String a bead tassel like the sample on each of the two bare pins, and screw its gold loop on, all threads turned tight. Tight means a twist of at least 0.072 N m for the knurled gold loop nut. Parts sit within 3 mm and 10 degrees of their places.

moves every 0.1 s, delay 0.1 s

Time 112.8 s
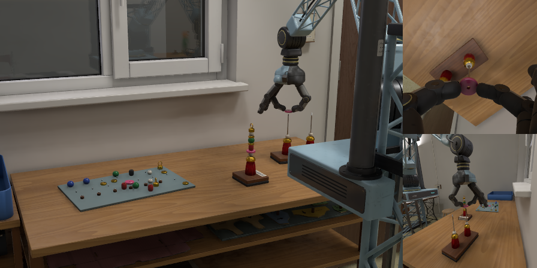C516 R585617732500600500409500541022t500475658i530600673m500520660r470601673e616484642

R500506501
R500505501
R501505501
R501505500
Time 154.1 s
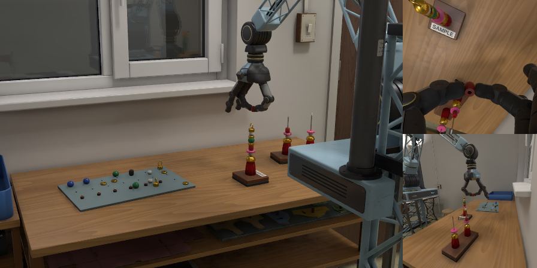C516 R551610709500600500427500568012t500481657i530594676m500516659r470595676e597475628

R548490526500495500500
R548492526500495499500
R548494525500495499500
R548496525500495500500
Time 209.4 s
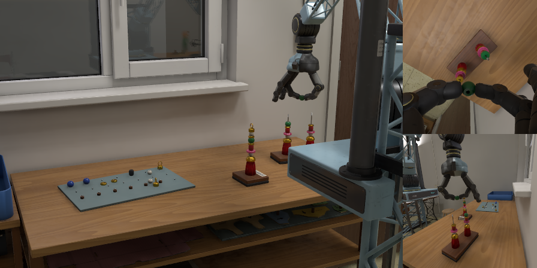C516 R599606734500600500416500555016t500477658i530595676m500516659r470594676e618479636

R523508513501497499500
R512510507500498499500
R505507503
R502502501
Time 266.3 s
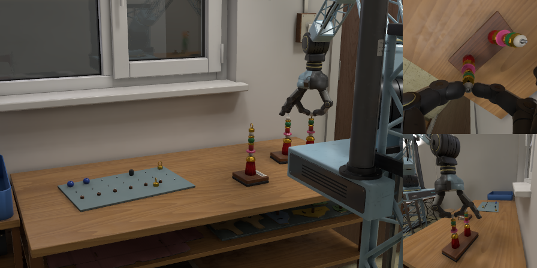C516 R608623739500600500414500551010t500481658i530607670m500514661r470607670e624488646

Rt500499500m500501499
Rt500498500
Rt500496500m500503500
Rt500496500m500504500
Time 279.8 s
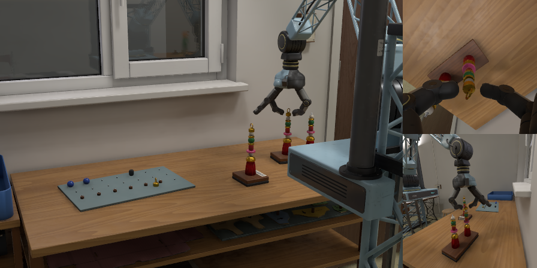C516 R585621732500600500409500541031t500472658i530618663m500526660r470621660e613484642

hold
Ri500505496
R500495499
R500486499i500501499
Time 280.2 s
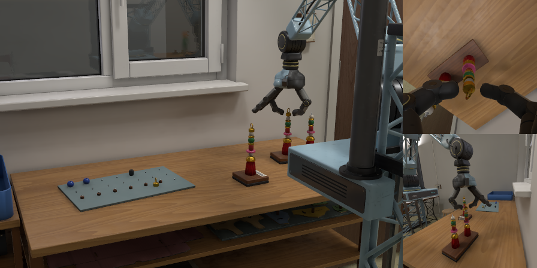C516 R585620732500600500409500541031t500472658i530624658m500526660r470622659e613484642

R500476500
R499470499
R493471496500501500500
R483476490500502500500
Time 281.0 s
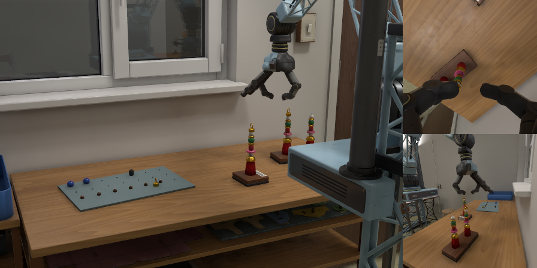C516 R570603723500600501411500546031t500472658i530624657m500526660r470622659e609476632

R454506470500504500500
R454509471500504500500
R454513471500504500500
R455515472500504501500
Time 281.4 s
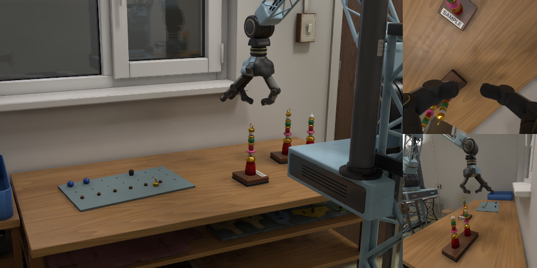C516 R550607710501600500414500551031t500472658i530624657m500526660r470622659e599474627

R455516472500504501500
R456518472499504500500
R456519472499504500500
R457519472500504501500e477508500
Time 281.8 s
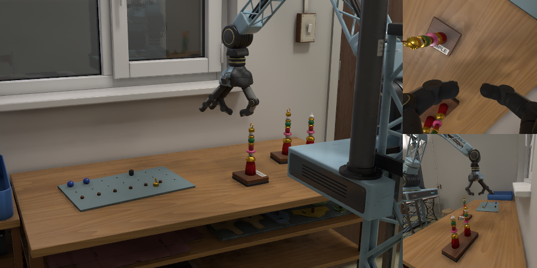C516 R530614698501600500418501557031t500472658i530624657m500526660r470622659e588476626

R457519472500504501500e476509500
R457520473500504500500e473511499
R456520473500504500500
R456519472500504501500
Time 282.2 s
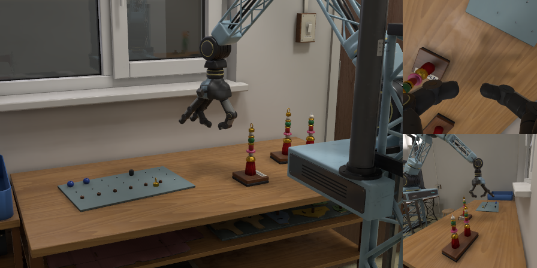C516 R511623686501600500421501562031t500472658i530624657m500526660r470622659e577480625

R456519472500504501500
R457520472500504500500
R457520472500504500500
R456520473500504501500
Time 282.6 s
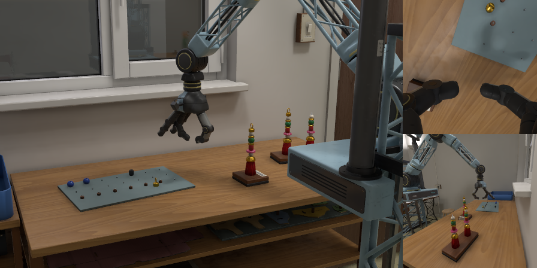C516 R491632674501600500426501567031t500472658i530624657m500526660r470622659e563486623

R457520473501504501500
R457520473501504500500
R460521474500504500500
R465523478500504501500
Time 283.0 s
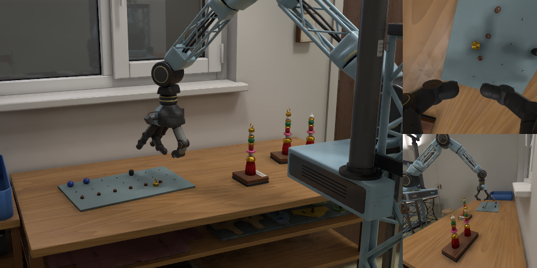C516 R472641662501600500430501571031t500472658i530624657m500526660r470622659e548494620

R476522484500503501500
R487518491
R495513497500501501500
hold
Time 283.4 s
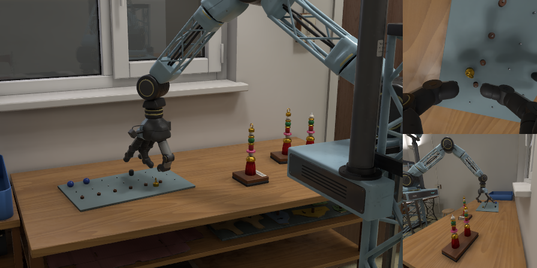C516 R463650656501600500433501574031t500472658i530624657m500526660r470622659e538502618

hold
hold
R501508500
R501517500
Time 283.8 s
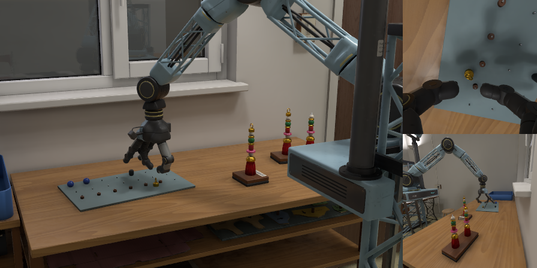C516 R462651656500600500433500574031t500472658i530624657m500526660r470622659e538503618

R500523500
R500524500
R500521500
R500514500
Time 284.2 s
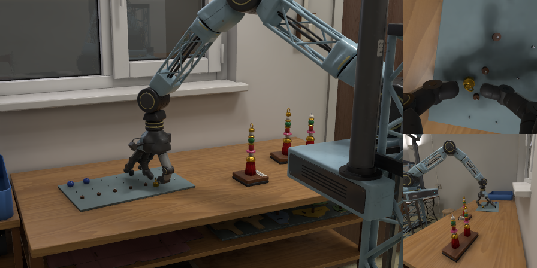C516 R463661656500600500433500574031t500472658i530624657m500526660r470622659e535508620

R501506499
hold
R500500500
hold
Rt500502500m500499500r500502498
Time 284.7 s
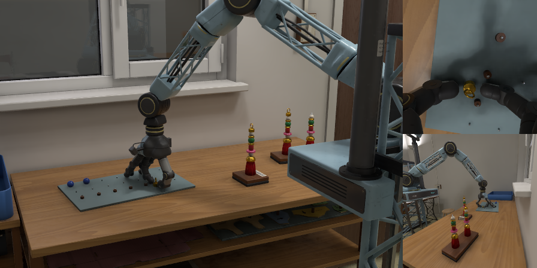C516 R463663656500600500433500574031t500472658i530624657m500526660r470622659e533510621

Rt500505500m500495500
hold
Rt500504500m500495500r500503497
Rt500503500m500495500
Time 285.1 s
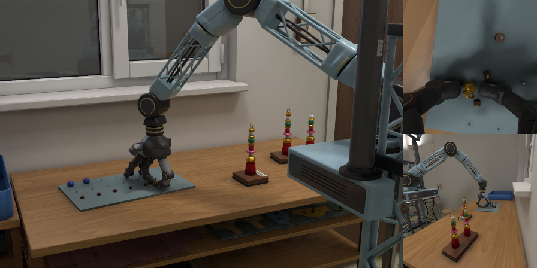C516 R463663656500600500433500574023t500476658i530624657m500522660r470621660e533511621

Rt500503500m500495500
Rt500503500m500495500
Rt500504500m500495500
Rt500500499m500499499
Rt500501499i500498502m500497498r500502498
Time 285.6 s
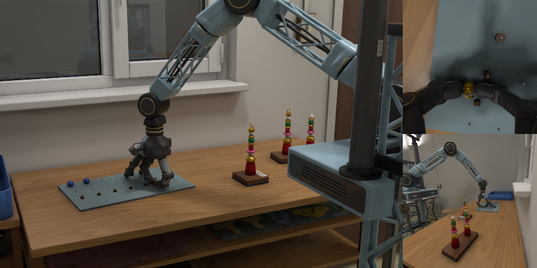C516 R463663656500600500433500574015t500478658i530624657m500517660r470621660e533510621

Rt500503497i500493506m500494496r500498502
Rm500493497r500494505
Rt500505498i500492506m500493497r500492506
Ri500492506r500491507
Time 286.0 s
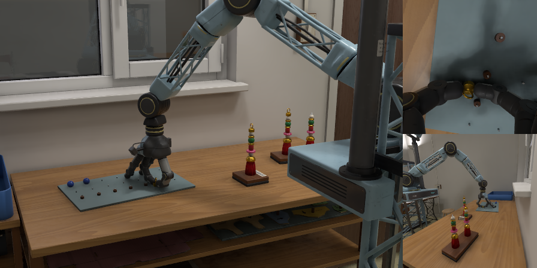C516 R463663656500600500433500574014t500479657i530619662m500516659r470619662e533510621

Ri500492506r500492506
Ri500492505r500492505
Ri500492505r500493505
R501501499i500492505
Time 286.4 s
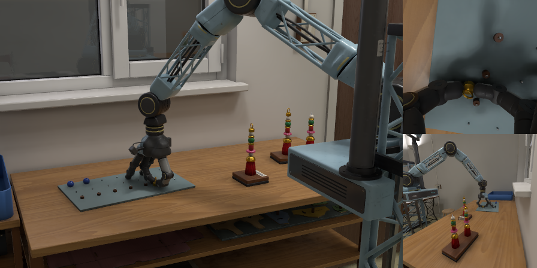C516 R462663657499600501433499574013t500479657i530614666m500515659r470614666e533510620

R501496499i500492505r500492505
R501490500i500492505r500494504
R502480501i500492505r500495503
R504471502i500492504r500495503
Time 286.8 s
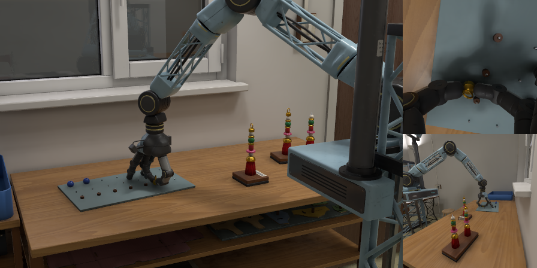C516 R462661656499600501433499574013t500479657i530606671m500515659r470607670e534509620

R513466507500498500500
R523467513
R533469520499498499500i500495502r500497501
R539471523499497499500
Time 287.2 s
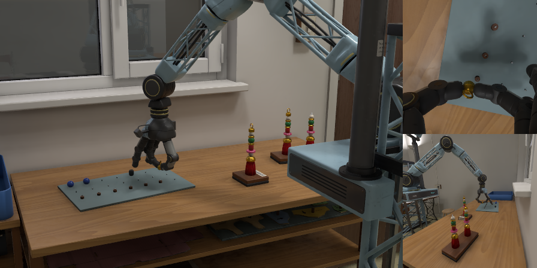C516 R468647659499600501432499573013t500479657i530598675m500515659r470603673e542499619

R542474525500497500500
R543476525500498500500r500496502
R543476524500498499500
R543476525500497499500
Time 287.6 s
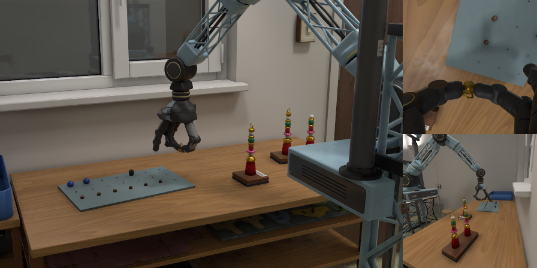C516 R486636670499600501429499570013t500479657i530594676m500515659r470600674e557489621

R543476525499497500500r500497501
R543477525499498500500
R543477525500498499500
R543477525500497499500
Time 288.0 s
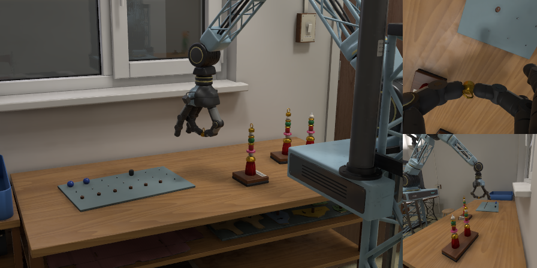C516 R505625680499600500426499567013t500479657i530594676m500515659r470596676e571481623

R543477525500497499500
R543477526500498499500
R543479525500498500500
R545481526500497500500
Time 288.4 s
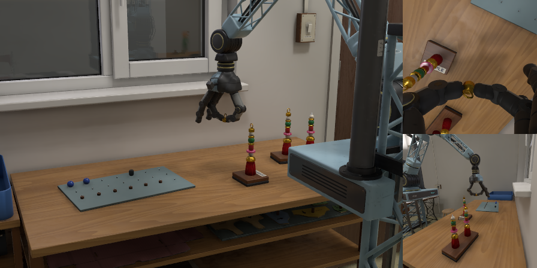C516 R524615691500600500423500564013t500479657i530594676m500515659r470595676e584475622

R546484527500497500500
R546486527500498499500
R546489527500498499500
R546491527500497500500
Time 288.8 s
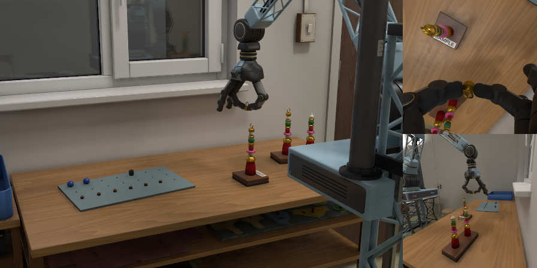C516 R544608702500600500421500561013t500479657i530594676m500515659r470595676e595472623

R547494527500497500500
R548497527500498499500
R548499528500498499500
R547499528500497500500
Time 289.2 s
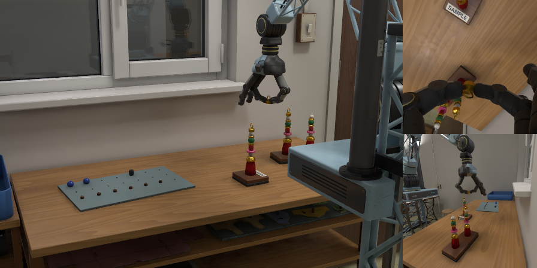C516 R565605714500600500418500558013t500479657i530594676m500515659r470595676e604473626

R548500527500497500500
R548500527501498500500e523507513
R547501527501498499500
R547501527500498499500
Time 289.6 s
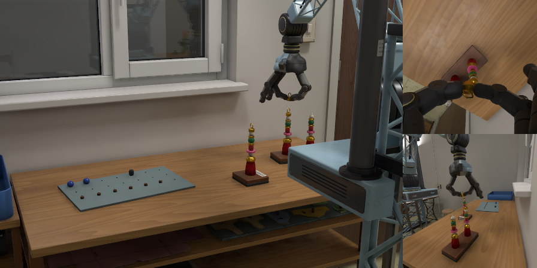C516 R586605726500600500416500554013t500479657i530594676m500515659r470595676e614476632

R542503525500498500500
R536506521501498500500
R525509514
R513510507500499500500
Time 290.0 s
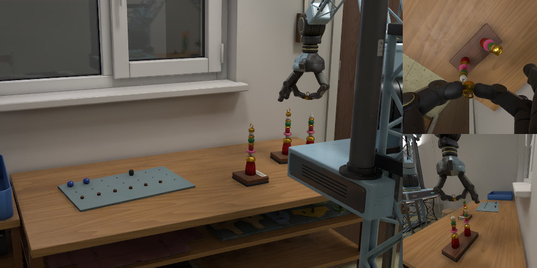C516 R605606737500600500414500552013t500479657i530594676m500515659r470595676e622480638

R505506503
R502502501
R500500500501500499500
hold
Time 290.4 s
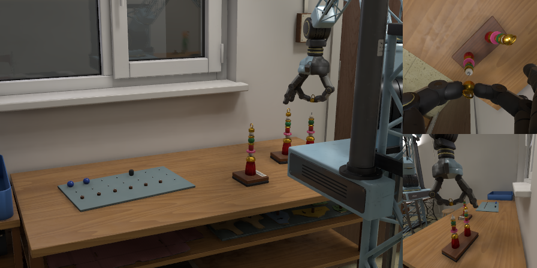C516 R609609739500600500414500551013t500479657i530594676m500515659r470595676e623482640

hold
R500507500
R500515499
R500519499
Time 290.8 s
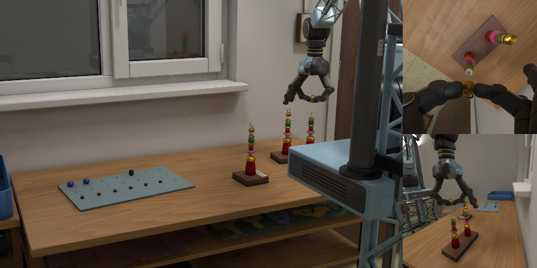C516 R609610739500600500414500551013t500479657i530594676m500515659r470595676e623483640

R500517498
R500513498
R500510499
R500507501
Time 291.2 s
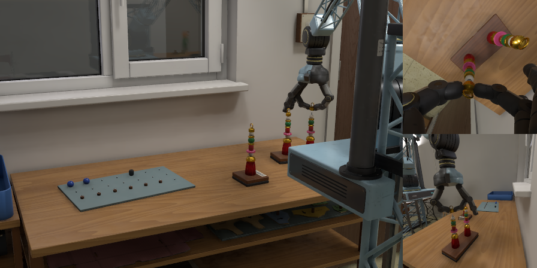C516 R608617738500600500414500551013t500479657i530594676m500515659r470595676e623485643

R501505502
R501503501
R500503500
hold
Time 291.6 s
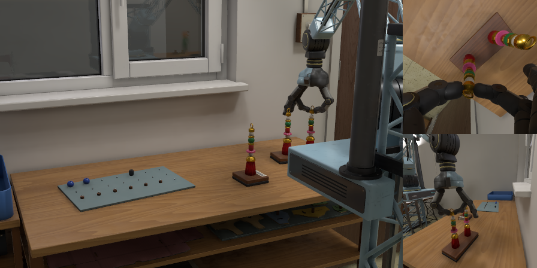C516 R609620739500600500414500551013t500479657i530594676m500515659r470595676e623486644

hold
hold
Rm500495498r500499500
R500500499t500501499m500498499r500499500
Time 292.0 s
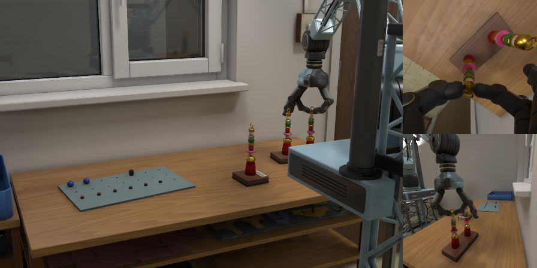C516 R609620739500600500414500551013t500479657i530594676m500515659r470595676e623486644

Rt500499500m500500499r500501500
Rm500501500r500501500
Rt500499500
Rt500498500m500501500
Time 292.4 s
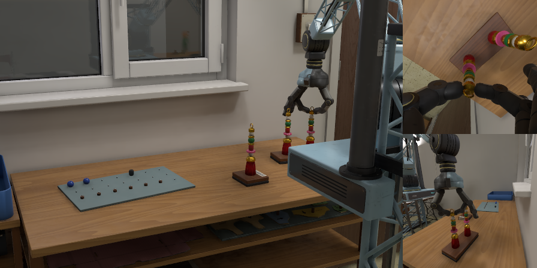C516 R609621739500600500414500551015t500478658i530594676m500517659r470596676e623486644

R500500500t500496500m500503500
Rt500493500i500510495m500508500r500509495
Ri500519489m500508500r500517491
Rt500497500i500520488r500519488
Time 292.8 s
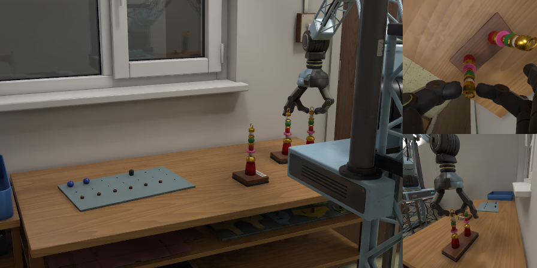C516 R609621739500600500414500551022t500475657i530596676m500520660r470597675e623486644

Ri500519487r500516489
Ri500513491r500513490
Ri500508494r500509493
Ri500504497r500506495
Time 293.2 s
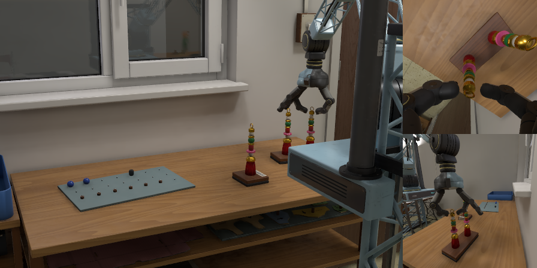C516 R609621739500600500414500551031t500472657i530620661m500526660r470619662e623486644

Ri500501499
Ri500503497
Ri500502498
Ri500503498
Ri500503497
R500499500i500502498
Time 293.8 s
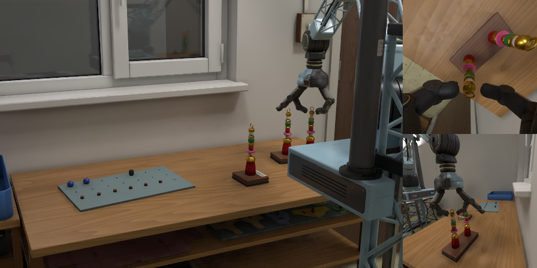C516 R609621739500600500414500551031t500472657i530623659m500526660r470624657e623486644

R500492500
R500483500
R500474500
R500469500
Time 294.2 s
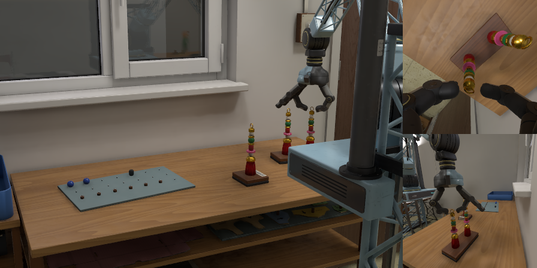C516 R609617739500600500414500551031t500472657i530625657m500526660r470624657e623485643

R500471499
R500476499
R500487501
hold
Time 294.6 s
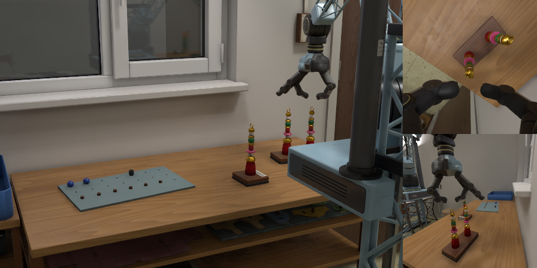C516 R609605738500600501414500551031t500472657i530625657m500526660r470624657e623480638

R500501500
hold
Rt500499501m500500501
Rt500492508i500495504m500506506r500496504
Rt500474519i500484512m500527518r500485512
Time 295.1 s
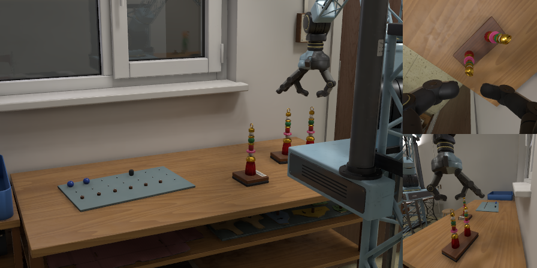C516 R609604739500600500414500551031t500472657i530625657m500526660r470624657e623480638

Rt500450520i500473518m500550519r500474518
Rt500448511i500474516m500555510r500475515
Ri500480511r500483509
Rt500482498i500489505r500489505
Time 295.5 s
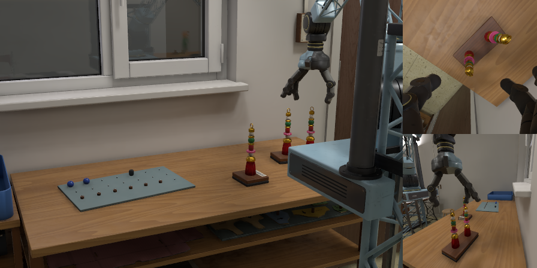C516 R609604739500600500414500551120t500429680i530602673m500573681r470602673e623480638

Rt500489497m500506498
Rm500502499
R500500500500498501500t500499499i500498501m500499500r500496501
R500500500500491501500t500505499i500495500m500494500r500494500
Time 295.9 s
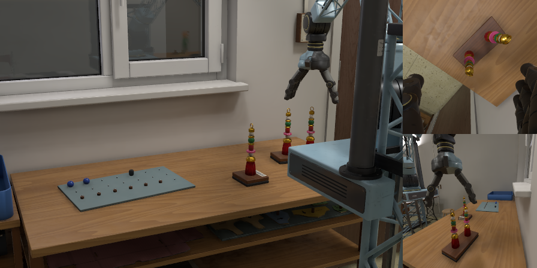C516 R609604739500600500414500551152t500409676i530591678m500590678r470592678e623480638

R501501500500484500500t500509500i500491500m500491500r500491500
R500501500500480500500t500510500i500490500m500490500r500490500
R500501500500480500500t500510500i500490500m500490500r500490500
R501500500500480500500t500508500i500490500m500490500r500490500
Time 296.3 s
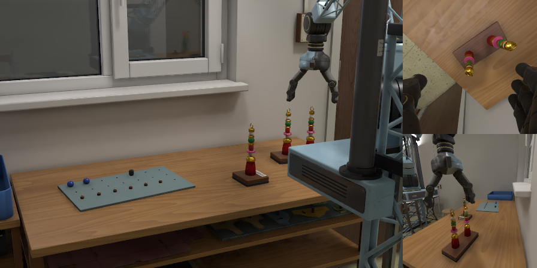C516 R608604739500600500405500531141t500417676i530581679m500581678r470581679e626481638

R500501500500480500500t500507499i500490499m500490499r500490499
R500501500500481500500t500506499i500490499m500489499r500490499
R500501500500481500500t500506500i500490500m500489500r500490500
R500501499500481500500t500507500i500490500m500489500r500490500
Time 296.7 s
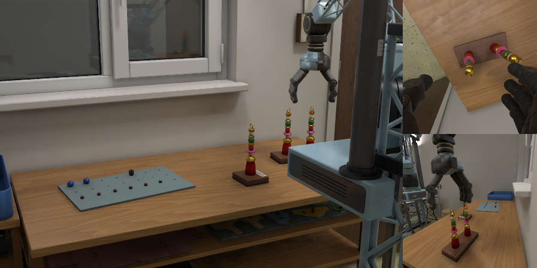C516 R609605739500600500400500501118t500426676i530568678m500567678r470568678e629482639

R500502499500481500500t500508500i500489500m500489501r500489500
R500502500500480500500t500509500i500488500m500489500r500488500
R500502500500480500500t500509500i500488500m500488500r500488500
R501501500501481500500t500510500i500488500m500488500r500488500
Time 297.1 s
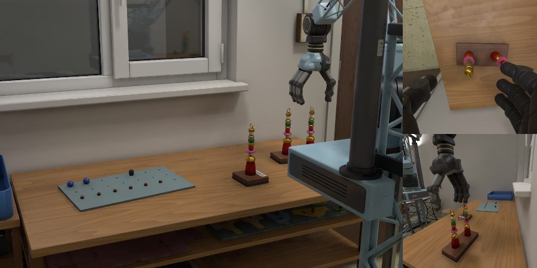C516 R609605739500600500404500471097t500434676i530556678m500554678r470556678e632483640

R500501500501481500500t500510500i500489500m500488500r500489500
R500501500500481500500t500510500i500489500m500488500r500489500
R501502500500481500500t500510500i500488500m500488500r500489500
R500502500500480500500t500510500i500488500m500488500r500488500
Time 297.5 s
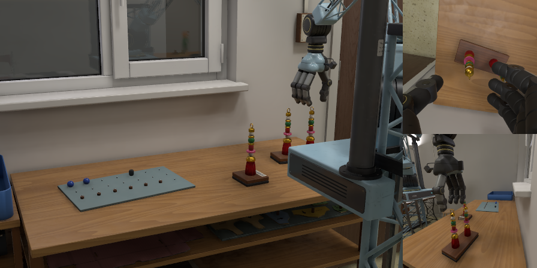C516 R609606739500600500417500444073t500444676i530542678m500540678r470542678e635483640

R500502500500480500500t500511500i500488500m500494500r500488500
R500502500500481501500t500511500i500495500m500495500r500495500
R500502500500481500500t500512500i500495500m500496500r500495500
R500502500500481500500t500512500
